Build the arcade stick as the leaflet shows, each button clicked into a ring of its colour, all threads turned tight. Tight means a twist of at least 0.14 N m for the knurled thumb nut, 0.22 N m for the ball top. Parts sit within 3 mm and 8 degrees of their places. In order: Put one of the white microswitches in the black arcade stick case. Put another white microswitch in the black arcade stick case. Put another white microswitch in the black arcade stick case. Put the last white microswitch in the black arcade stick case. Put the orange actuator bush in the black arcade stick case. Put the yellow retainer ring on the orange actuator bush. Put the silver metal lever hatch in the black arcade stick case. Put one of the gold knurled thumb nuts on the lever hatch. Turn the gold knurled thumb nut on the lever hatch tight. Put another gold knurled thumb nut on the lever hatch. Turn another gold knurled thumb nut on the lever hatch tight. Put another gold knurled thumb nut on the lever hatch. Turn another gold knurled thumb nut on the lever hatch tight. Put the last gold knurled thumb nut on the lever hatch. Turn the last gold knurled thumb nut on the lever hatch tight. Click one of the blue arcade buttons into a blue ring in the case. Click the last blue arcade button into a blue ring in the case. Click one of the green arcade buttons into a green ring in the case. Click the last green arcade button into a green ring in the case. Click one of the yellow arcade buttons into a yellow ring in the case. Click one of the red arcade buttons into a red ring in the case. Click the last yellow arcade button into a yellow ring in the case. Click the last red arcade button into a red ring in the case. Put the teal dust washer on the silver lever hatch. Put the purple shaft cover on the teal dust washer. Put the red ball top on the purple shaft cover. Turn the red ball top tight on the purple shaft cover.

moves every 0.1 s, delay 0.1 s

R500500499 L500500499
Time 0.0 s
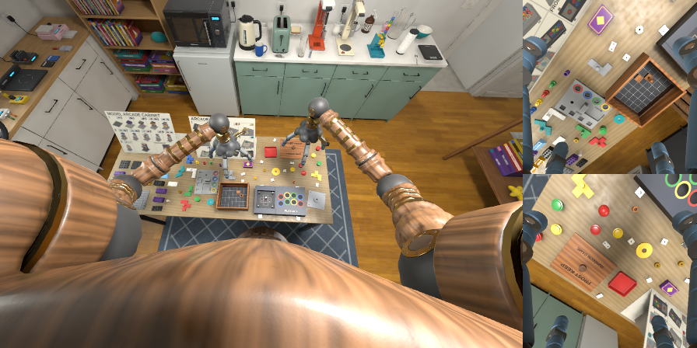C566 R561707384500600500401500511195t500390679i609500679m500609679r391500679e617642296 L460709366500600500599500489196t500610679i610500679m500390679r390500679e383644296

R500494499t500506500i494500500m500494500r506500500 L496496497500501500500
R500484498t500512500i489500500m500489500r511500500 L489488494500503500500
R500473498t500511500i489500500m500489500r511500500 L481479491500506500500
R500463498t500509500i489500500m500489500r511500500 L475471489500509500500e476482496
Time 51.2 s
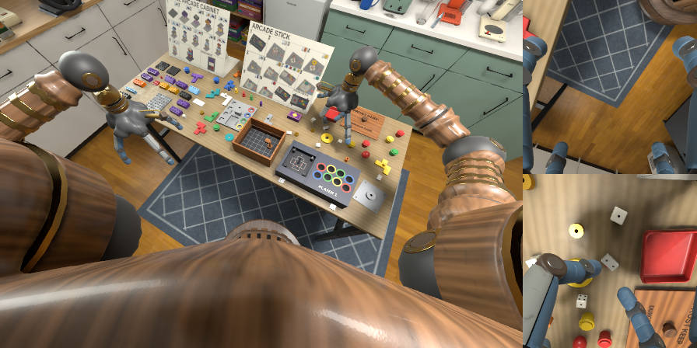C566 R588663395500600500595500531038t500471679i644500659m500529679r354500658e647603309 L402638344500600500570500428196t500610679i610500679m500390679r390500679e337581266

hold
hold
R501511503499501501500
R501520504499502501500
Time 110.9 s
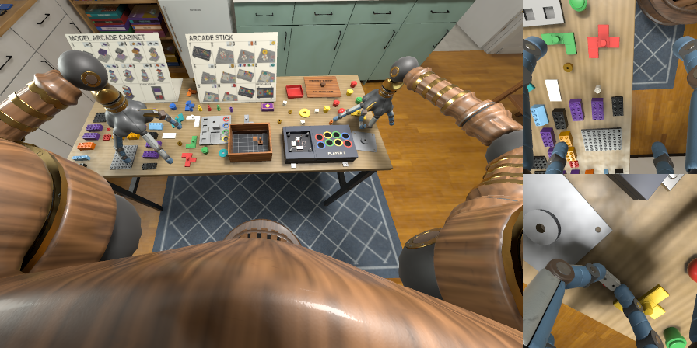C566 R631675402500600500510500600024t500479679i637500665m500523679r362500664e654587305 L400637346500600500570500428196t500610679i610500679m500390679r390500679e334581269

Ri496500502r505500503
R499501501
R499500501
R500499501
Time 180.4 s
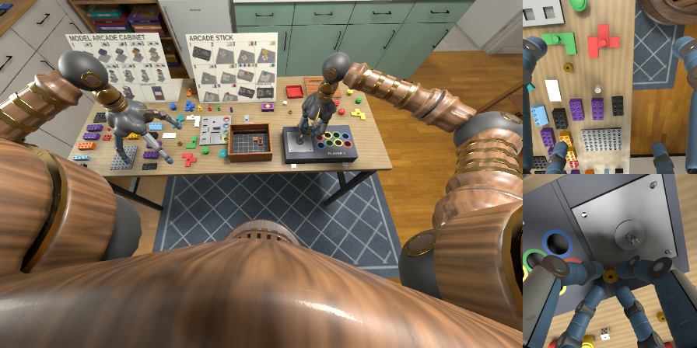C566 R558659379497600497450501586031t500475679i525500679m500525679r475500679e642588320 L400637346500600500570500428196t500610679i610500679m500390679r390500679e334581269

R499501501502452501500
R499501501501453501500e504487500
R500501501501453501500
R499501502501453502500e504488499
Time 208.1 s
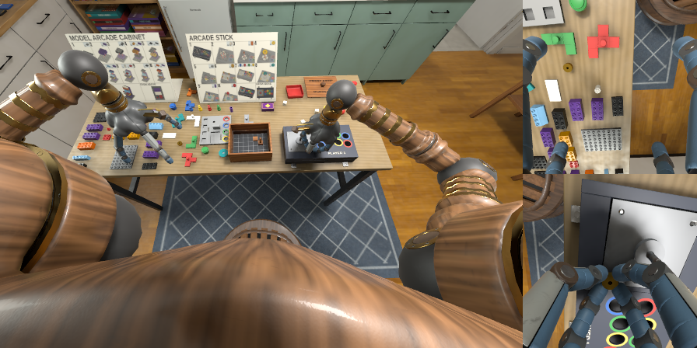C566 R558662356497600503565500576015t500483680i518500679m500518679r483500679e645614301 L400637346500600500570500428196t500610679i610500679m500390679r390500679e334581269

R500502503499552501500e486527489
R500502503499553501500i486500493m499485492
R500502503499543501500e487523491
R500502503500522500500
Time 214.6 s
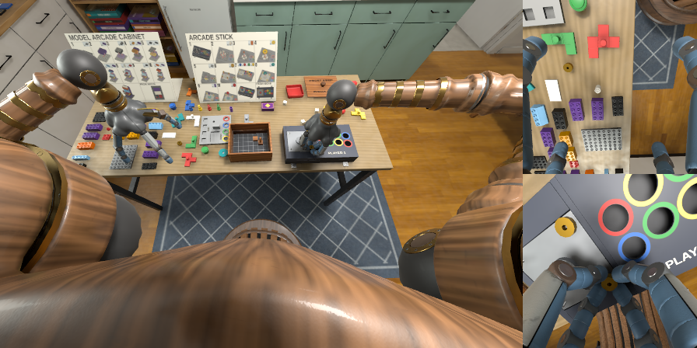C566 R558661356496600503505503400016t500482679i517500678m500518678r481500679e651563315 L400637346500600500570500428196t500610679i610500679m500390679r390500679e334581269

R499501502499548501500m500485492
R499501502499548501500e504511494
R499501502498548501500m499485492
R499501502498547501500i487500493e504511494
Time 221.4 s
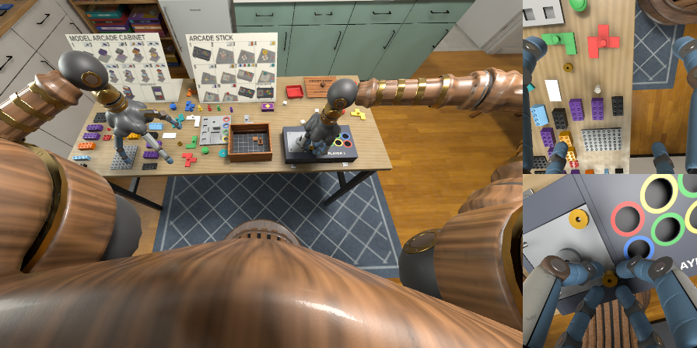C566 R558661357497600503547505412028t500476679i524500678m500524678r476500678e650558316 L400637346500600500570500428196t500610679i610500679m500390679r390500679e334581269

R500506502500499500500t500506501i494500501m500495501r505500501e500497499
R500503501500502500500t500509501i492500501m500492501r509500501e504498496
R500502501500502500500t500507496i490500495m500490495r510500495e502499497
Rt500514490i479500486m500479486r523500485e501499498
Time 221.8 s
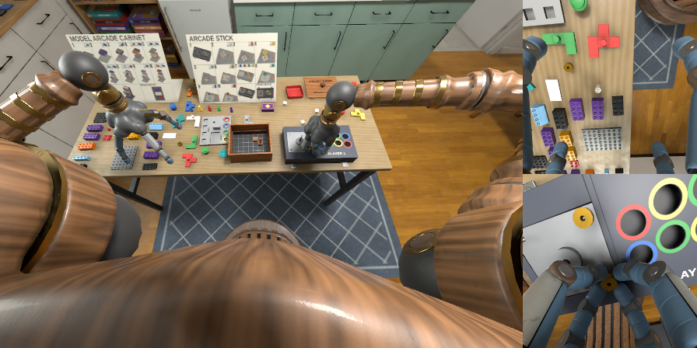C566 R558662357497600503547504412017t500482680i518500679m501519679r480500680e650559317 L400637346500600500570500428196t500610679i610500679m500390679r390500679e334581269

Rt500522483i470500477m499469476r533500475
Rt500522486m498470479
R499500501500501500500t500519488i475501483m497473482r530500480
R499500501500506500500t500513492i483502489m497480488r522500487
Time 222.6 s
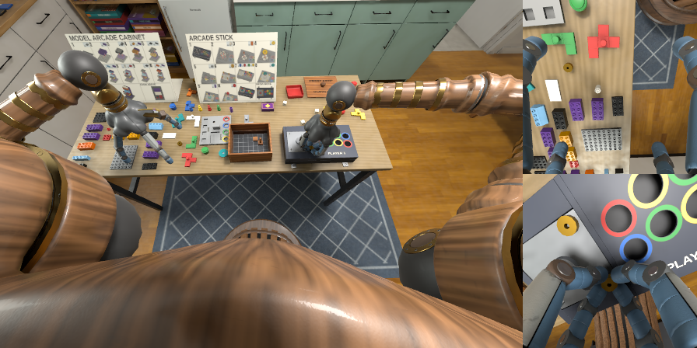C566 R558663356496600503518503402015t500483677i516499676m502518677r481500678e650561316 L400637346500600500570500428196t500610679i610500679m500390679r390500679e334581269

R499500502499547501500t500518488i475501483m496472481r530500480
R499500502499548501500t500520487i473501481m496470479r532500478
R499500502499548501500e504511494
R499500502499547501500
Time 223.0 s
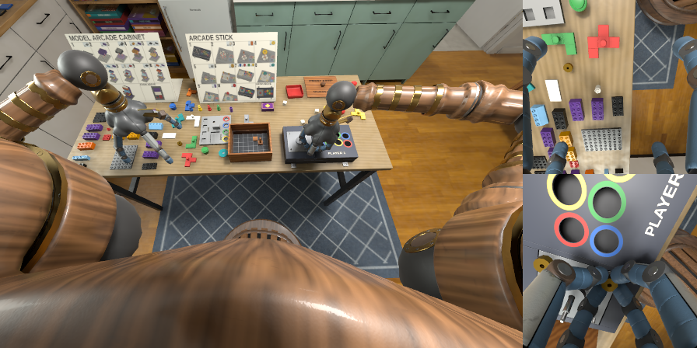C566 R558662356497600503449501414014t500484677i516499676m502518677r481500678e651567314 L400637346500600500570500428196t500610679i610500679m500390679r390500679e334581269

R498500503499547502500t500519488i474501482m495469479e504511493
R499500503498548502500
R499500503498548501500
R499500503499548501500e502514494
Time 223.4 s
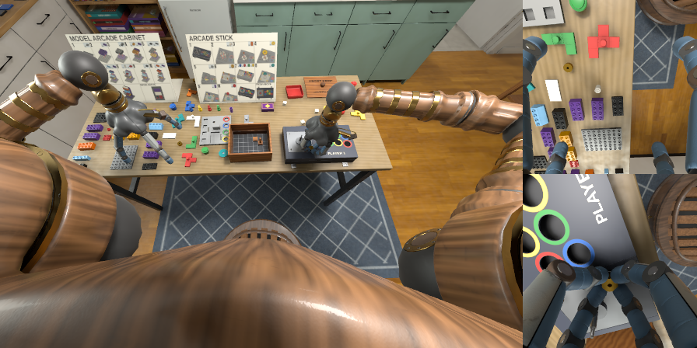C566 R558663356497600503403498477015t500484677i516499676m501518677r481500677e652576312 L400637346500600500570500428196t500610679i610500679m500390679r390500679e334581269

R499500503499547501500
R499500504499548502500i473502482m494468478
R499500504499549502500e502515492
R499500504499550502500e502515492
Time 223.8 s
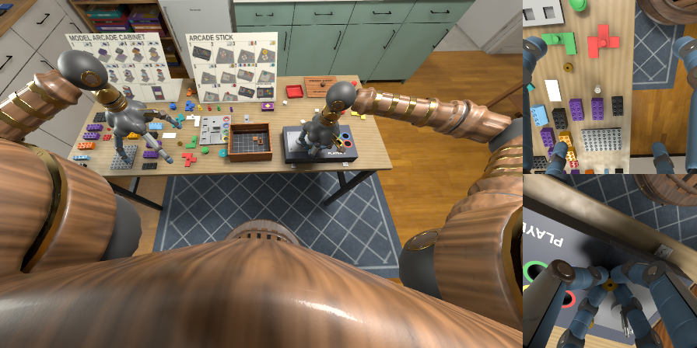C566 R558662356497600503408496540015t500484677i516499676m501518677r482500677e652582310 L400637346500600500570500428196t500610679i610500679m500390679r390500679e334581269

R500500504499550502500e500517492
R500500504499546501500e501518492
R500500503499537501500i473498481m499469477r530505479e501515492
R501500503499530501500
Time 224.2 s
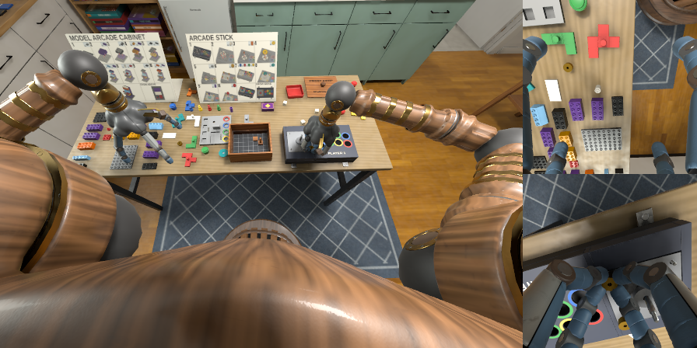C566 R558662356497600503461496592014t500484677i516502677m497517677r483497677e651592308 L400637346500600500570500428196t500610679i610500679m500390679r390500679e334581269

R501500503500527501500i473496481m500469477r530507479
R501500503500526501500
R501500503500526501500e501507494
R500500503500526500500
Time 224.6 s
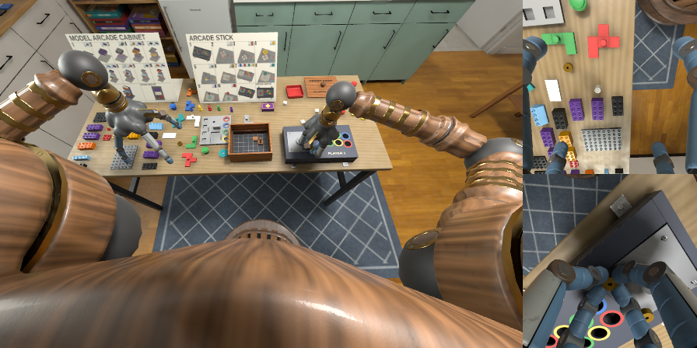C566 R558663356497600503495497600014t500484677i517501677m499517677r483499677e651596306 L400637346500600500570500428196t500610679i610500679m500390679r390500679e334581269

R500500503499526500500
R500500503499526501500
R500500503500526501500
R500500503500526501500t500519488r528502480e500509493
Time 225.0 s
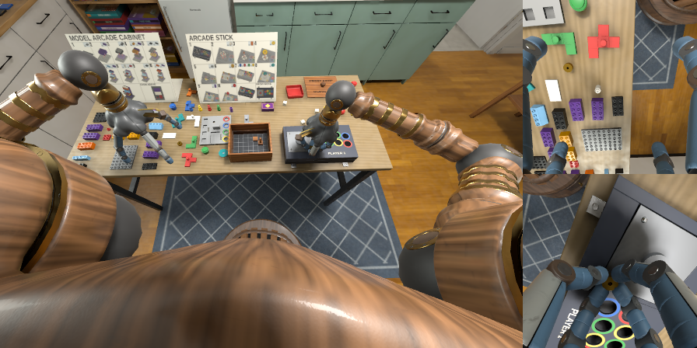C566 R558663356497600502534499594014t500483677i517499677m501517677r483501677e650601305 L400637346500600500570500428196t500610679i610500679m500390679r390500679e334581269

R500500503500526500500
R500500503500524500500i471501480r527499481
R500500503500517500500
R500500503500511500500
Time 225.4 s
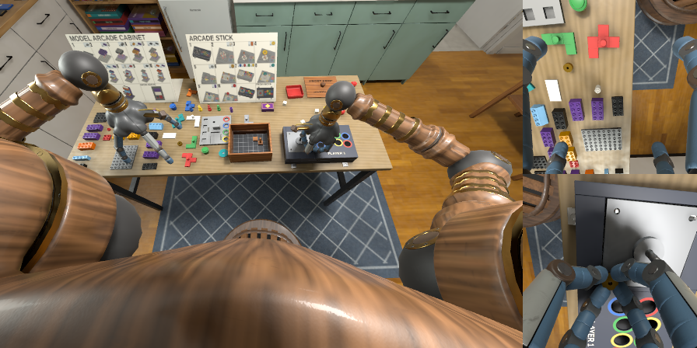C566 R558663356497600502565500576014t500483677i517498677m503517677r484503676e648606303 L400637346500600500570500428196t500610679i610500679m500390679r390500679e334581269

R500500503501509500500i471503480m494469478r527497482
R500500503501509500500
R499501501500500500500i471505480r527495482
hold
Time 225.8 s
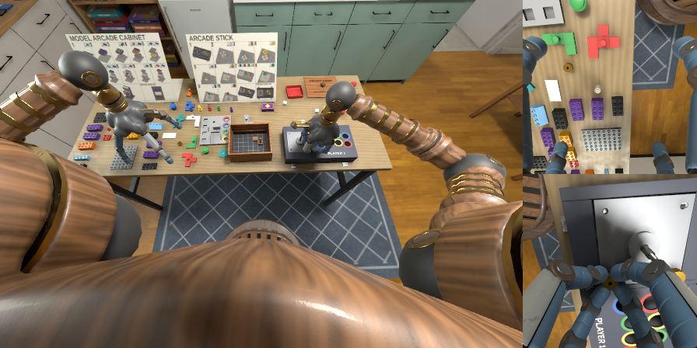C566 R558663356497600503573501568014t500483677i517497677m503517677r484503676e647609302 L400637346500600500570500428196t500610679i610500679m500390679r390500679e334581269

Rm493469477r526494482
hold
hold
R499501501500502500500
R499501501500506500500t501520487i471505479m492469477r526493482
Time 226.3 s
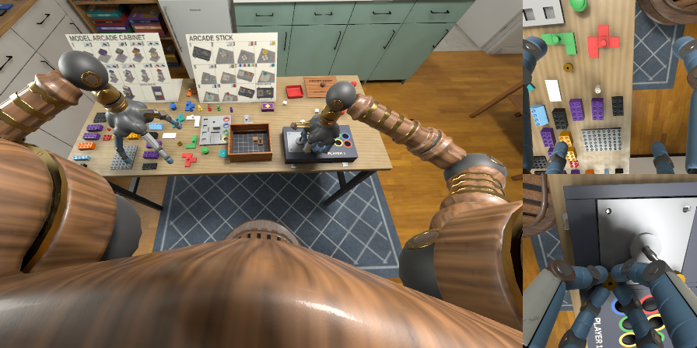C566 R558663356496600502571501571014t500483677i517498677m503517677r484503676e647609302 L400637346500600500570500428196t500610679i610500679m500390679r390500679e334581269

R499501501500511500500e501502497
R499501501500514500500e504493500
R499501501499514500500e507486502
R499501501499509500500t501519488i470506480r526492483
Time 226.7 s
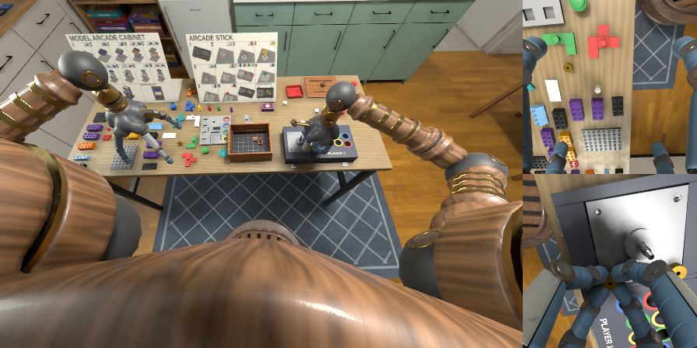C566 R558663356497600502582501557014t500483677i518498677m502517677r484502676e648607303 L400637346500600500570500428196t500610679i610500679m500390679r390500679e334581269

R499501501500504500500t501520487
hold
hold
Rt501520487i470507479m492469477r526491483
Rt501520487
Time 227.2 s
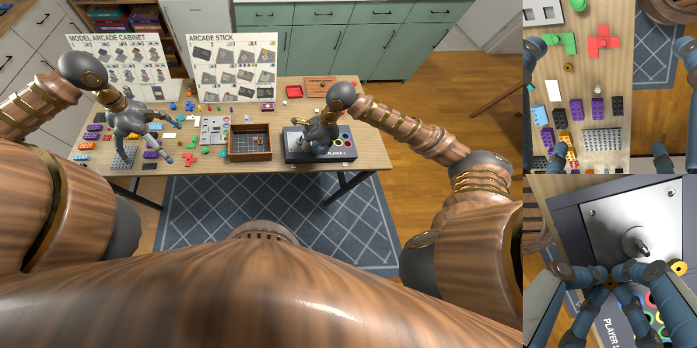C566 R558663356497600502584502555014t500483677i518499677m502517677r484502676e648606303 L400637346500600500570500428196t500610679i610500679m500390679r390500679e334581269

Rt501520487r526490483
Rt501520487
Rt502520487m492469477
Rt502520487
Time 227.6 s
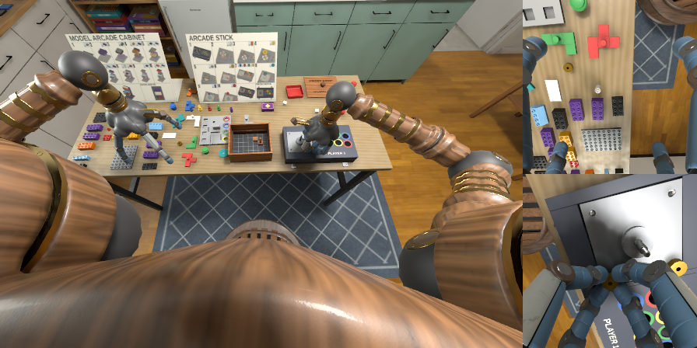C566 R558663356497600502583502555014t500483677i518499677m502517677r484501676e648606303 L400637346500600500570500428196t500610679i610500679m500390679r390500679e334581269

Rt502520487
R499501501500502500500t502520487r525490483
R499501501500507500500t502520487
R499501501500512500500t502520487i470507479m492469477e501502497
R499501501499515500500t502520487r525489483
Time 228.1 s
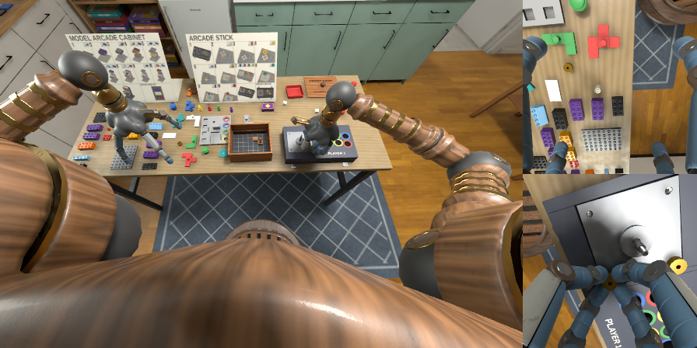C566 R558663356497600503588502548014t500483677i518499677m502517677r484501676e648607302 L400637346500600500570500428196t500610679i610500679m500390679r390500679e334581269

R499501501499514500500t502520487
R499501501500509500500t502520487m491469476
R499501501500504500500t502520487
Rt502520487i470508478
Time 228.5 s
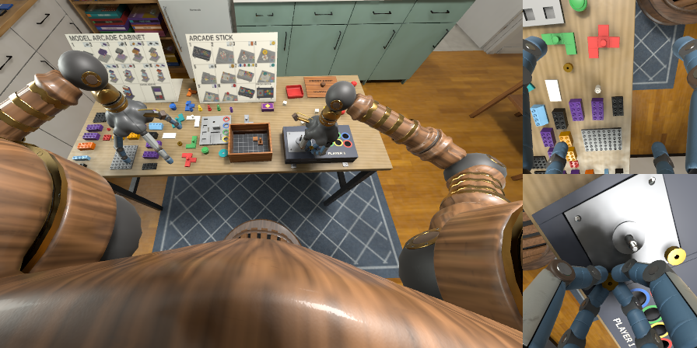C566 R558663356497600503593502537014t500483677i518499677m502517676r484501676e647609302 L400637346500600500570500428196t500610679i610500679m500390679r390500679e334581269

Rt502520487m491469477r525488483
Rt502515491i476504485m493475484r520496489
Rt501505497i492502495m497491495r507497496
Rt500499500i501500500m500501500r499500500
Rt500499500i501500500
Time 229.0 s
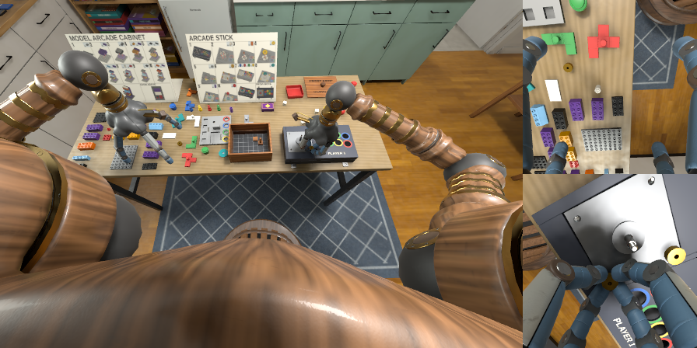C566 R558663356497600502593502537017t500482677i519498677m503518677r483502677e647609302 L400637346500600500570500428196t500610679i610500679m500390679r390500679e334581269

Rt500498500i501501500m499501500r498499500
Rt500498500i502501500m499502500r498499500
Rm499502499
Rr498499499
Rr499499500
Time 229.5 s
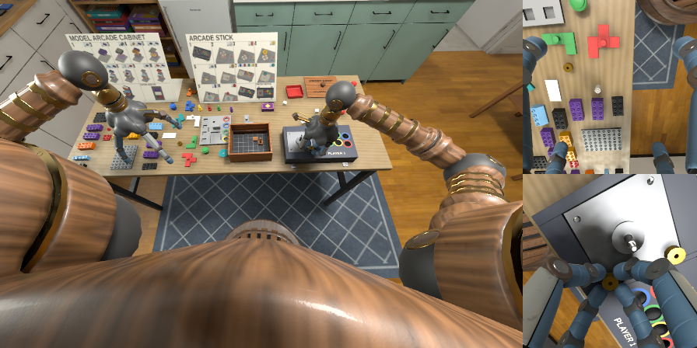C566 R558663356497600502593502536022t500479678i521499678m502521676r480501676e647609302 L400637346500600500570500428196t500610679i610500679m500390679r390500679e334581269

hold
Rt500498500i502500500m499502501r498500501
Rt500497501i503501501m499503502r497500502
Rr497500501
R499500501 Lt500497500i497500500m500503500r503500500
R499491501r497499501e504492501 L499501501t500492500i491500500m500508500r509500500
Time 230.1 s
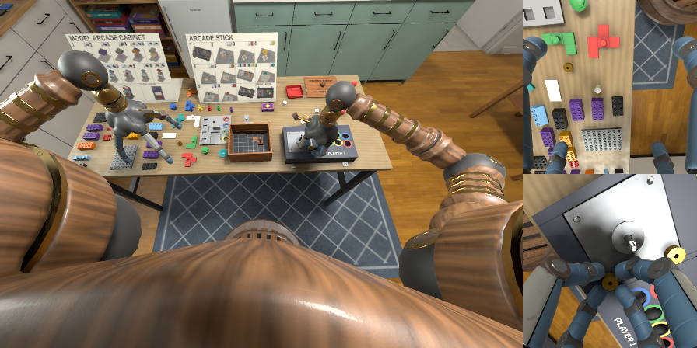C566 R558662356497600502593502536027t500476678i524500678m501523678r478501678e647609302 L400637346500600500570500428196t500610679i610500679m500390679r390500679e334581269

R500480501m499501501e510476505 L499499501t500488500i488500500m500512500r512500500
R506470499t500499500m499501501e515462505 L499499501t500490500i489500500m500511500r511500500
R511466497500499500500i501500500e517466498 L499499502t500492500i489500500m500511500r511500500
R518474495500489500500m500501500e518476488 L499498502t500495500i489500500m500511500r511500500
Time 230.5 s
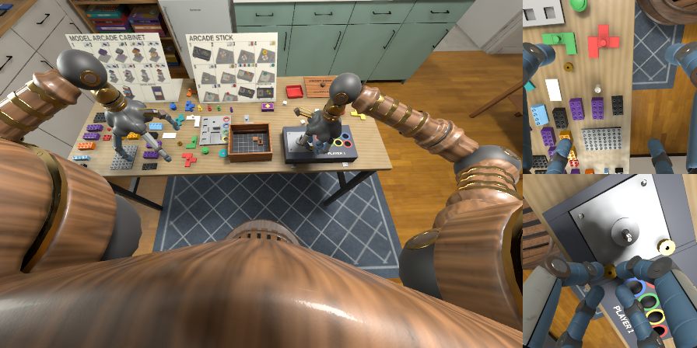C566 R560652355497600503593502536029t500476678i524500679m500524679r476500678e652597304 L400637346500600500570500428174t500597679i596500679m500403679r404500679e334581269

R524485493499477500500m500501500e520481480 L500498503t500495500i489500500m500511500r511500500
R535490490499469499500e526481468 L500500504t500494500i489500500m500511500r511500500
R546491487500466499500e529480456 L499502505t500493500i489500500m500511500r511500500
R550491485500465499500e530479449 L499503504t500492500i489500500m500511500r511500500
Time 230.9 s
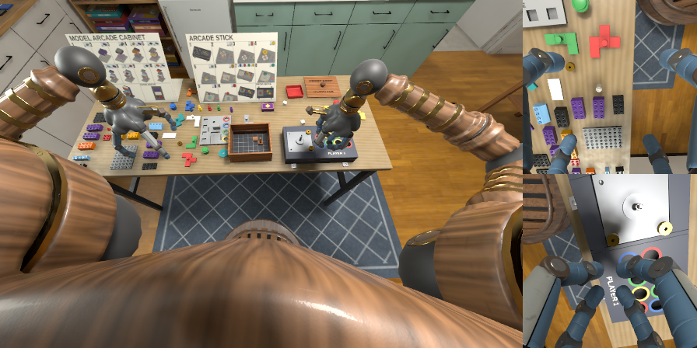C566 R570645352497600502579501562030t500475678i525500679m500525679r476500678e658591297 L400635346500600500570500428157t500591679i585500679m500415679r415500679e334580270

R549491485500465499500e526479449 L500503504500501500500t500491500i489500500m500511500r512500500
R548492485500465499500e521481449 L500504504500502500500t500491500i488500500m500512500r512500500
R546492486499466499500e518481451 L499505504500502500500t500491500i488500500m500512500r512500500
R546492487500467498500 L499506504500502500500t500491500i488500500m500512500r512500500
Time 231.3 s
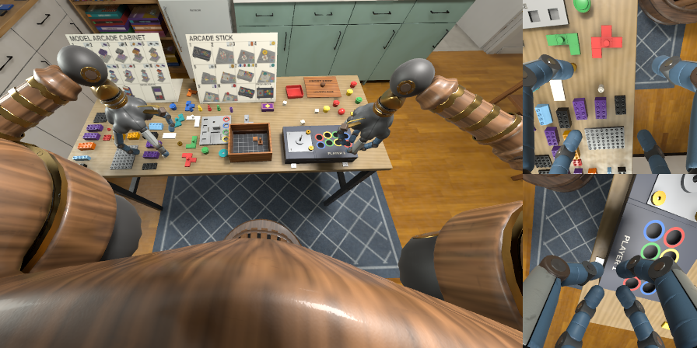C566 R595640344497600501531500595030t500475678i525500679m500525679r476500678e671582271 L400636348500600500568500427130t500579679i570500679m500430679r431500679e334580271

R546492486500467498500 L499506505500502500500t500491500i488500500m500512500r512500500
R546491486500467498500e510482450 L500505505500502500500t500490500i488500500m500512500r512500500
R546491486500467499500e508465452 L500505505t500488500i488500500m500512500r512500500
R546491486499467499500e507462451 L499506505500501500500t500488500i487500500m500513500r513500500
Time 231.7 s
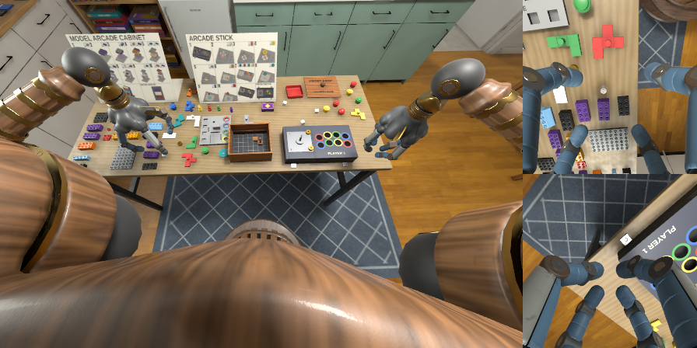C566 R613636338498600501487499599030t500475678i525500679m500525679r476500678e674577257 L400638349500600500566500425107t500569679i558500679m500442679r443500679e335581272

R546491486500467498500e502474454 L499507505500501500500t500488500i487500500m500513500r513500500
R544492487500468498500e500485456 L500507506500502500500t500487500i487500500m500513500r513500500
R540493488500471499500e498492460 L500508507t500487500i487500500m500513500r513500500
R531494491500477499500e498492466 L500508507500502500500t500487500i487500500m500513500r513500500
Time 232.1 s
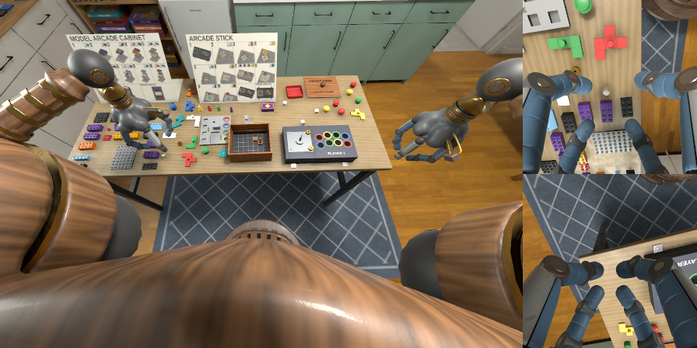C566 R635632331499600500437500578030t500475678i525500679m500525679r476500678e676565237 L400640352500600500564500424073t500551679i541500679m500459679r459500679e335582275

R522497494500484499500 L500508507500502500500t500487500i487500500m500513500r513500500
R511499498500491499500 L499508507500502500500t500487499i493500499m500507499r507500499
R504499500 L499508507500502500500t500487499i493500499m500507499r506500499
L500510507500502499500t500490500i498500499m500502499r502500499
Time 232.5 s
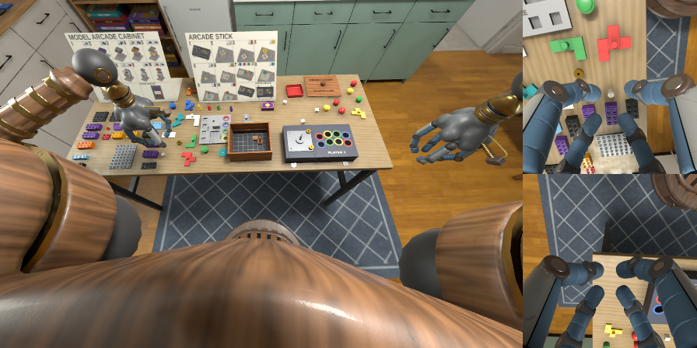C566 R644629329500600501422499563030t500475678i525500679m500525679r476500678e675563232 L401641354500600500562500422044t500535679i528500679m500472679r472500679e335583277

L500509508500503500500t500499499i493500498m500507498r507500498
L500509508500503500500t500499500i499500500m500501500r501500500
L500509508500502500500t500498500i501500500m500499500r499500500e500498497
L500510508500502500500t500495499i498500499m500502499r502500499
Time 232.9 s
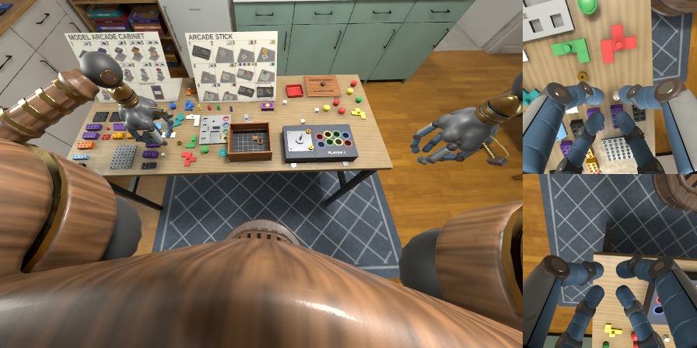C566 R644629328500600500422500563030t500475678i525500679m500525679r476500678e675563232 L401645357500600500559500419034t500530678i524500678m500476678r476500678e336584279

L500510508500503500500t500499501i500500501m500500501r500500501
Lt500501500i501500500m500499500r499500500
R499501502 L499503503t500498499i497500499m500503499r503500499
L499502501t500498500i501500500m500500501r499500500
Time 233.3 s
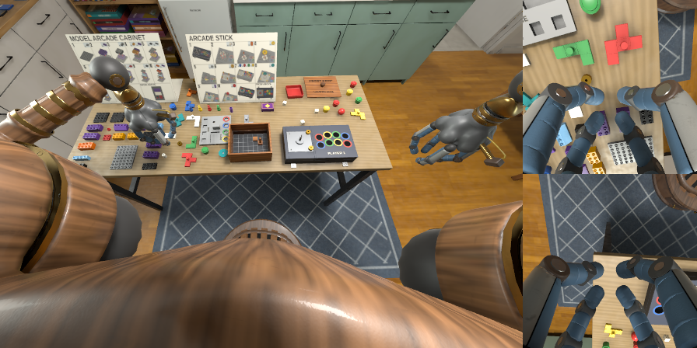C566 R644630328500600500423500563030t500475678i525500679m500525679r476500678e675563232 L401648359500600500557500418032t500527678i524500678m500476678r476500678e337586280

Lt500498500i498500500m500502500r502500500
Lt500498499i496500498m500504498r504500498
Lt500497498i495500498m500505497r505500498
L499502502t500500501i502500501m500498501r498500501
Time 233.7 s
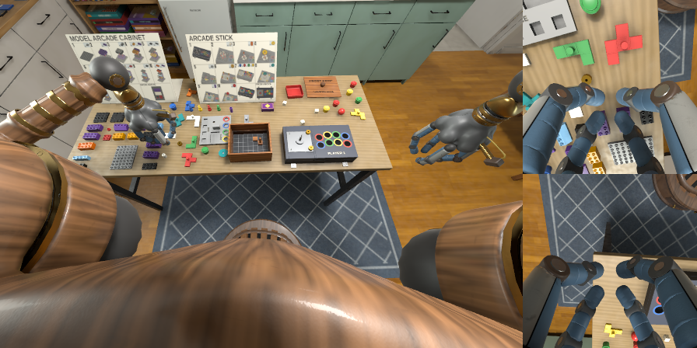C566 R644630328500600500423500563030t500475678i525500679m500525679r476500678e675564232 L401648359500600500557500418026t500524678i521500677m500479677r479500677e337586280

L498503504
L497503504
hold
hold
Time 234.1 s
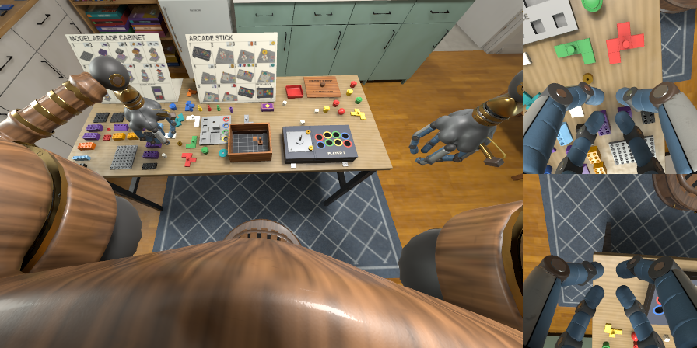C566 R644630328500600500423500563030t500475678i525500679m500525679r476500678e675564232 L401649360500600500557500418030t500525679i524500679m500476679r476500679e337586281

L500502502
L500505504500501500500
L500509506500502500500
L500510508500502500500
L500509508500502500500
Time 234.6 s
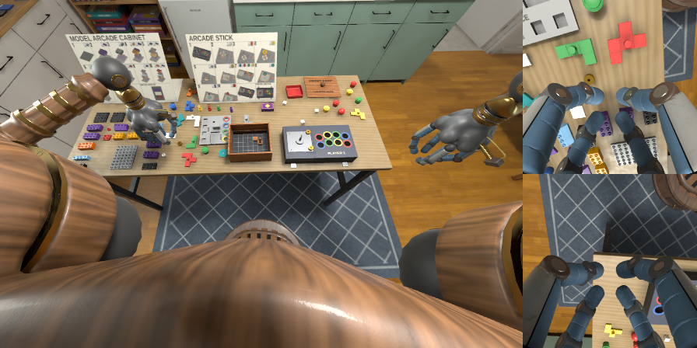C566 R644630328500600500423500563030t500475678i525500679m500525679r476500678e675564232 L401651361500600500555500417030t500525679i524500679m500476679r476500679e338587282

L499508508500502500500
L499508507500503500500
L500509507
L500509507500502500500
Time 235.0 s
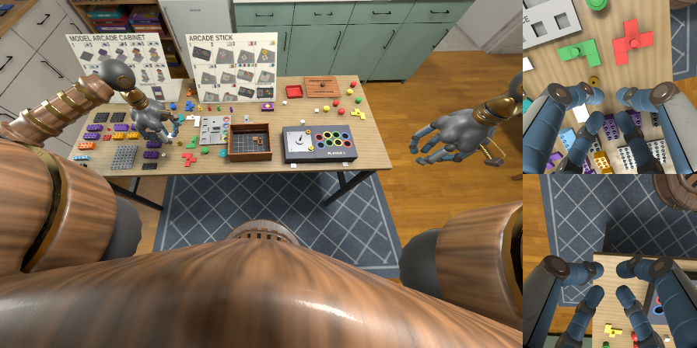C566 R644630328500600500423500563030t500475678i525500679m500525679r476500678e675564232 L401653364500600500553500415030t500525679i524500679m500476679r476500679e338588284

L500508507500502500500
L500507506500502500500
L500507506500502500500
L499508506
